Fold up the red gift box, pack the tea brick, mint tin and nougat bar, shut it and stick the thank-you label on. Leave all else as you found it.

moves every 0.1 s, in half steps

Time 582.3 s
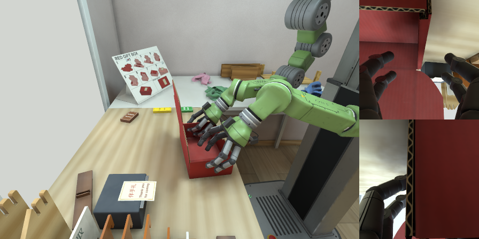C531 R511609412428568488516500401004t518489644i518509643m482508645r482488645e624566456 L522595359437577492515502401080t518548646i518452647m482452647r482548647e637564356

L505450517521506461500
L502460523526506456500e412460503
Rt500506497i500486492m500487494e500498500 L502466525529508452500e403462500
L500468524530508452500
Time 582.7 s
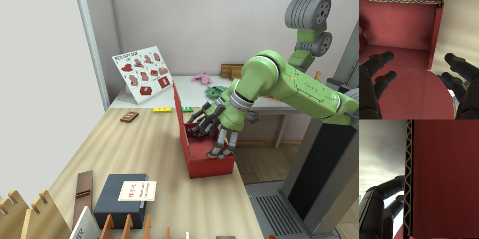C531 R511609412428568488516500401004t518488644i518509642m482508645r482488645e624565456 L523587364464593511512517402080t518548646i518452647m482452647r482548647e620556357

L500470526529508452500e400454491
Re500506500 L498474538524508457500e410462495
Re500506500 L489480551520506467500e423464501
Ri500487493m500488496 L484492572514504478500e441478514
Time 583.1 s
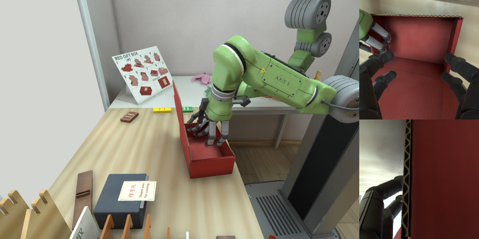C531 R511609412428568488516500401004t518488644i518509642m482508645r482488645e624566456 L522583372490596527514528405080t518548646i518452647m482452647r482548647e602547356

Re498496500 L479504590506502489500e457490525
L475516597e464502532
Rm500488495 L476524593
L481542576
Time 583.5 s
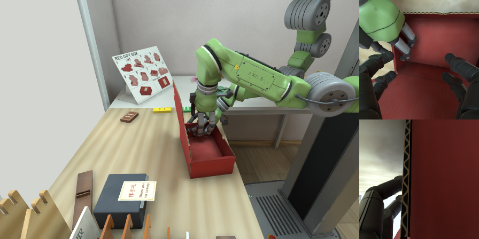C531 R511609412428568488516500401004t518488644i518509642m482509645r482488645e624567456 L517586392496596529514530406080t518548646i518452647m482452647r482548647e593547362

L482552556
L490554533
L496548513
L500534502
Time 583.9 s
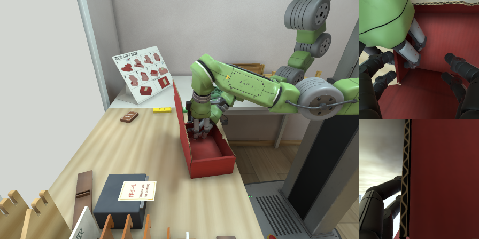C531 R511609412428568488516500401004t518488644i518509642m482509645r482488645e624567456 L515597400495595529514530406080t518548646i518452647m482452647r482548647e592551366

L502520500
L502508500
hold
hold
L502502500
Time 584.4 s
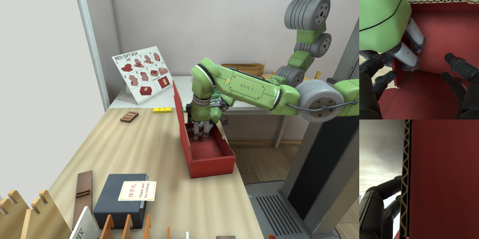C531 R511609412428568488516500401004t518488644i518509642m482509645r482488645e624567456 L515599400495595530514530406080t518548646i518452647m482452647r482548647e592553365

L502504500500498500500
L502508498
R502508502 L504512499500498500500
R504512503 L505516497
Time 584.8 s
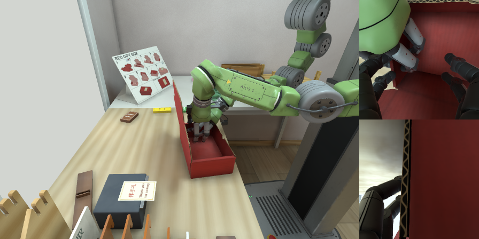C531 R511609412428568488516500401004t518488644i518509642m482509645r482488644e624567456 L515600400494595530515531406081t518548646i518451646m482451646r482548647e593554365

R504516503501500496500 L505522495
R504522503 L505528495
R504526503 L505534495i500503500
R506530503501500494500 L507538495i500506501m500505501
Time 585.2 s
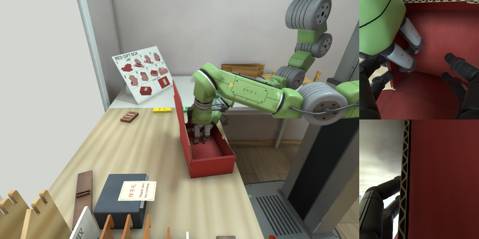C531 R511610412427568488516500401004t518488644i518508642m482508645r482488644e624567456 L515602399493594533515533407085t518548646i518446645m482447646r482548647e594555364

R506534503501498492500t500509496i500492497m500484492r500515493 L507542495i500508502m500507501
R506536503 L507546497i500510502m500509501
R506536503 L507550497i500513503m500512502
R506538503501500492500 L507550495i500516503m500515502
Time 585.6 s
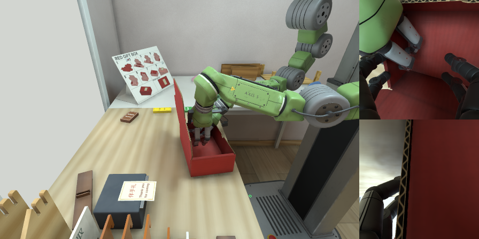C531 R512611412428569488517499401004t518488644i518509642m482507644r482487644e624567456 L515603399492593536515536408090t518548646i518442644m482442645r482548647e594556363

L509550495i500519503m500518502
R504534503 Li500522503m500521502
R504532503503500496500 Li500525503m500523502
R504532503 Li500527503m500525502
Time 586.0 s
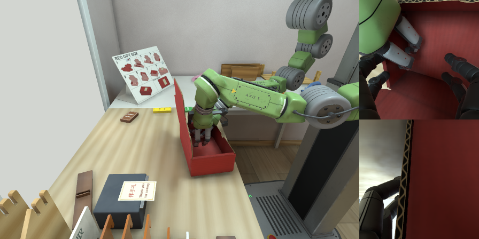C531 R512612412430570488517499401004t517488644i518509642m482507644r482487644e623567456 L515603398491592537515538409091t518548646i518441645m482442645r482548647e595557363

Li500529503m500527502
Li500530502m500528501
Li500531502m500528501
Li500532501m500529500
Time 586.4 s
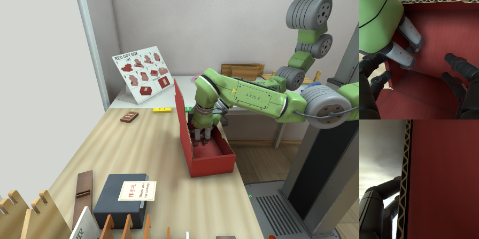C531 R512612412430570488516500401004t517488644i518508642m482507644r482487644e623567455 L515603399491592538515539409088t518548646i518444646m482445646r482548647e595557363

Li500533501m500530500
Li500534500m500530499
Li500534500m500531498
Li500535499m500531498
Rt501508497m500486493r500515494 Lt500502500i500528501m500524499r500499500
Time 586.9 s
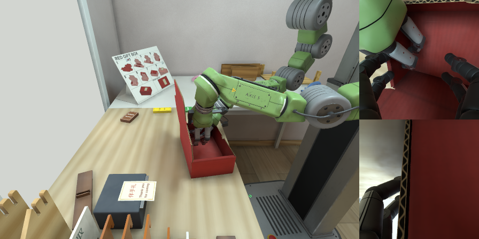C531 R512612412429570489516500401004t517488644i518508642m482507644r482487644e623567455 L515602399491592538514539409085t518548646i518447646m482449646r482548647e595556363

R503530505t500504498i500496498m500493497r500507497 L509546493t500497500i500514501m500512500r500494500
R503528505498498498500t500499500i500500501m500499500r500500501 L507532493t500491500i500514500m500513500r500488500
R501524504498498500500i500501500m500501500r500499500 L507504497t500490500i500513500m500513500r500488500
R501516504500498502500t500499500i500502500m500502500r500499500 L506470503t500492500i500514501m500514501r500488500
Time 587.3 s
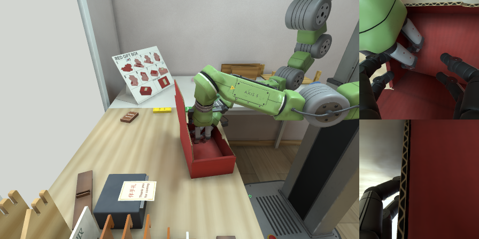C531 R512612412431571488516500401007t517486645i518509642m482509644r482485645e623567455 L516602398494594534516534407071t518540646i518453646m482454646r482537647e594555363

R501510504499498506500t500499500i500503500m500502500r500498499 L504440499t500493500i500513500m500513500r500490500
R499504504499500508500t500497500i500504501m500503500r500497500 L506418489t500490500i500512500m500511500r500495500
R499498504499500508500t501489501i500514503m500514501r500489501 L518430465492500501500t500495500i500512500m500512500r500496500
R500494502498498510500t501483502i500519504m500521502r500484502 L529444436490500500500t500496500i500511500m500506500
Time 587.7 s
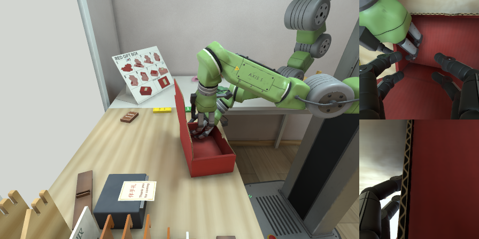C531 R512612412429570488516500401023t518479645i518518644m482517645r482479645e624567456 L518587393493596528516529406048t518531646i518467647m482468647r482530647e595549364

R500490500498498510500t501480502i500523503m500524502r500480502 L539460415480500501500t500497500i500505500m500505500
R500488500499500508500t500480501i500522502m500523501r500479501 L546474407467500502500t500499500i500501500m500502500r500498500
R500484500499500508500t500485500i500518500m500518500r500484500 L546484407464512506500t500495499i500506499m500508499r500492498
R502482500r500490500 L542490412468528511500t500499500i500502500m500502500r500499500
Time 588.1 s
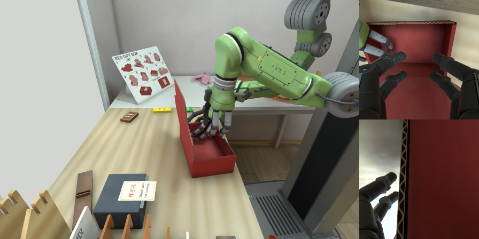C531 R511609412426566487517500401071t518456647i518543647m482543647r482457647e626567457 L527581373490599508509509401039t518527646i518473646m482473646r482525646e604546360

R504470501499500504500 L533496416475550514500t500497499i500504499m500504499r500497499
R506456501 L524502421487574518500t500501501i500499501m500498501r500504501
R510442502 L519506426493590519500
R514430502e506474503 L516506428492594523500
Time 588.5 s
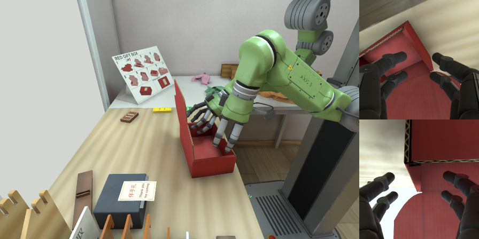C531 R512600413425565487517500401076t518454646i518546646m482546646r482454647e627565458 L531581359481598506462498407039t518528647i518473647m482473647r482527646e612555356

R515426505502500490500 L516504430492596525500i500499500m500499500r500501500
R515430509504500476500 L516502430489594527500
R511438516506500465500 L514502431485590530500
R508450526508500455500 L513504437485584530500
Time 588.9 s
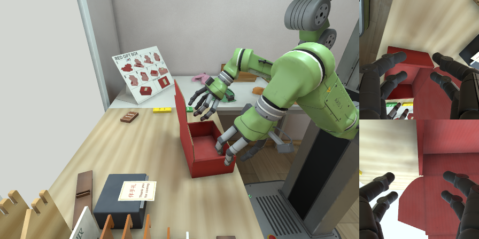C531 R516585415439578489517500401076t518454646i518546646m482546646r482454647e623557455 L534582342467593518411476461040t518528647i518472647m482472647r482528646e616564352

R502464549510496453500 L510504451486566524500
R495478574511490457500 L508502467489544516500
R488490595511486461500 L505500485494522509500
R481496608508484463500 L503500496497508504500
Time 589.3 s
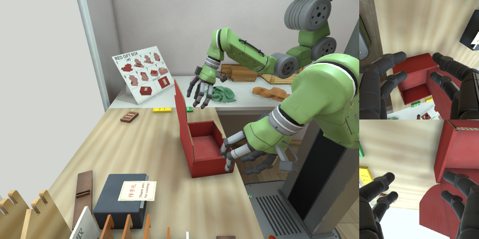C531 R515581429463592492524501403076t518454646i518546646m482546646r482454647e608551451 L535582336463590522407465488040t518528647i518472647m482472647r482528646e617567349

R478502614510482467500
R474504613511478471500
R469508608510474477500
R462510605509472485500
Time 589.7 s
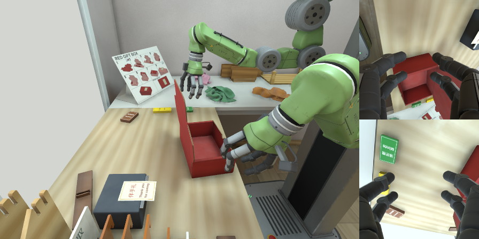C531 R510582453485599494540500408076t518454646i518546646m482546646r482454647e593545455 L535582336463590522407465489040t518528647i518472647m482472647r482528646e617567349

R458514604510468491500
R456514604509466493500
R456514602507466493500
R454514602507466493500
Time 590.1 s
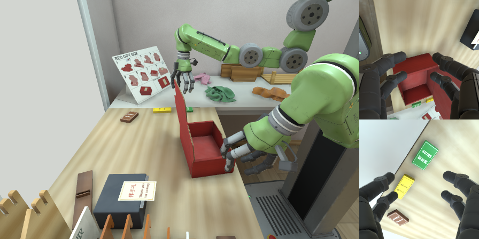C531 R499586478495600496564501423076t518454646i518546646m482546646r482454647e578542463 L535582336463590522407465489040t518528647i518472647m482472647r482528646e617567349

R456516600507468493500
R457514596507468495500
R464510579507474497500
R476508555504482499500
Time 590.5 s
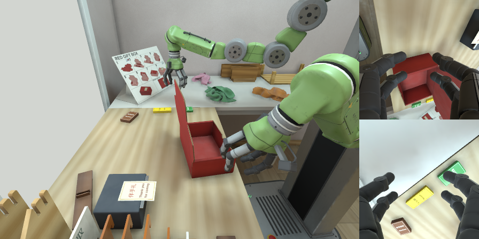C531 R491588496500600499578499437076t518454646i518546646m482546646r482454647e564538473 L535582336463590522407465489040t518528647i518472647m482472647r482528646e617567349

R487504530504490501500
Re485526506
R500498500502498500500
Re496522499
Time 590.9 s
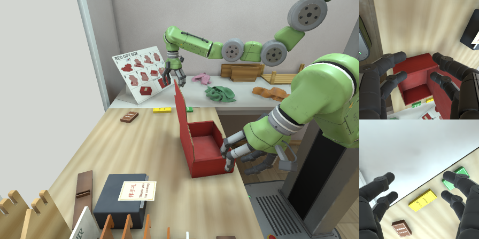C531 R490589500501600500581499442076t518454646i518546646m482546646r482454647e561538475 L535582336463590522407465489040t518528647i518472647m482472647r482528646e617567349

Re498520500
R502500498
hold
hold
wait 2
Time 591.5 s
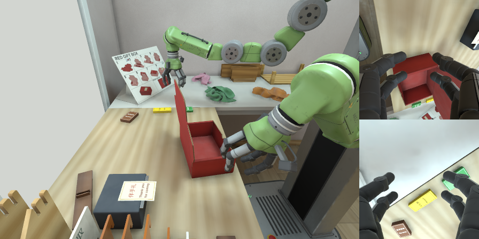C531 R490589500501600500581499442076t518454646i518546646m482546646r482454647e561540475 L535582336463590522407465489040t518528647i518472647m482472647r482528646e617567349

L502498498
hold
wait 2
B503499505
B512497519
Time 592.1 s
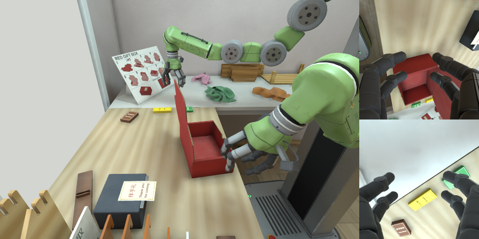C531 R488589499501600500582500442076t518454646i518546646m482546646r482454647e560540475 L535582335463590522407465488040t518528647i518472647m482472647r482528646e617567349

L500500498 B524495537
B535494551
B541493561
B543492564
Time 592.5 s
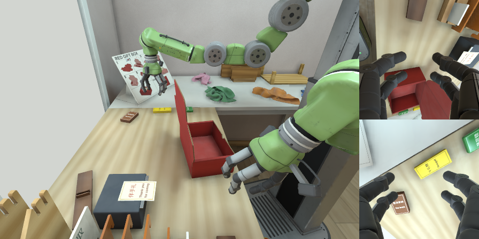C531 R460589472501600500590499456076t518454646i518546646m482546646r482454647e538540463 L532582318460590515410465473040t518528647i518472647m482472647r482528646e612567346

B540492561
B534494551
B524496538
B512498520
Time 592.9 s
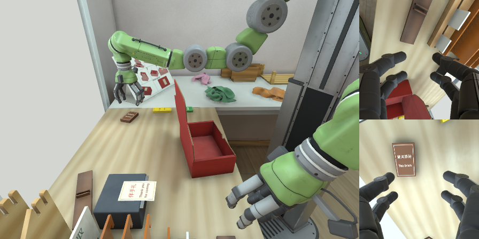C531 R439590446501600501595499469076t518454646i518546646m482546646r482454647e516540445 L532582303459590510415465461040t518528647i518472647m482472647r482528646e607567342

hold
hold
L504498503500500500500
hold
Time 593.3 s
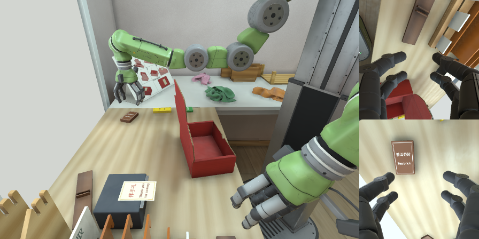C531 R440589446500600500595500469076t518454646i518546646m482546646r482454647e515540444 L534582304458590510415465461040t518528647i518472647m482472647r482528646e607567341

hold
hold
hold
hold
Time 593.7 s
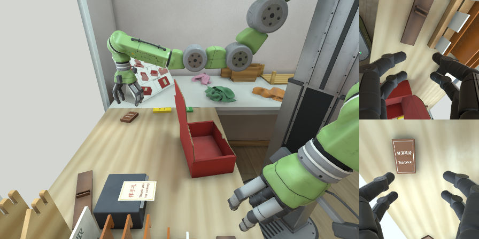C531 R439589446501600500595499469076t518454646i518546646m482546646r482454647e515540444 L533582303459590510415465461040t518528647i518472647m482472647r482528646e607567341

R504498503
R499508506
R494524513
R485544526
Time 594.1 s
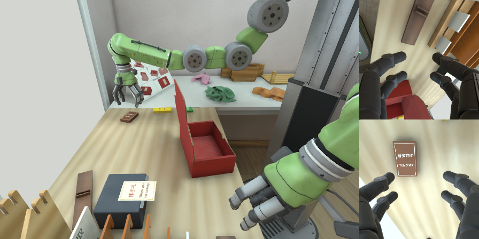C531 R438593448501600500595499469076t518454646i518546646m482546646r482454647e514541445 L533582303458590510415465461040t518528647i518472647m482472647r482528646e607567341

R480560535
R481566537500502502500
R484566532
R490560523
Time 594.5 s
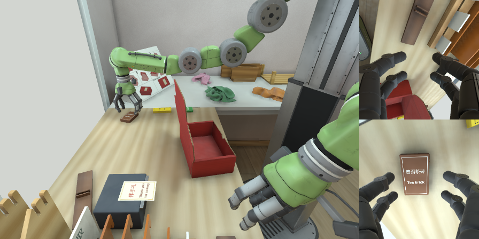C531 R434607455501600500595499468076t518454646i518546646m482546646r482454647e510544449 L533582304458590510415465461040t518528647i518472647m482472647r482528646e607567341

R496550511
R501536504
R502522500
R502510498500500502500
